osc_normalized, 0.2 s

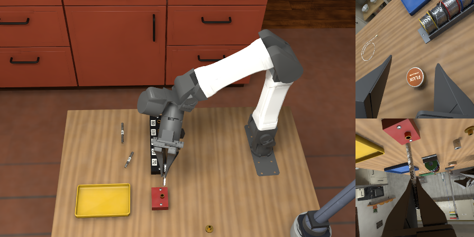R 381 -164 113, 24 77 -60, -96 29 -1, 7. L 286 300 111, 82 -11 -57, -49 -64 -59, 75. Camera 461 502 1129, -10 -64 -76, -99 11 4

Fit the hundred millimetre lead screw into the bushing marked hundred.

[-0.076, -0.193, 0.040, 0.003, -0.003, -0.063, 0.95, 0.000, 0.000, 0.000, 0.000, 0.000, 0.000, -1.00]
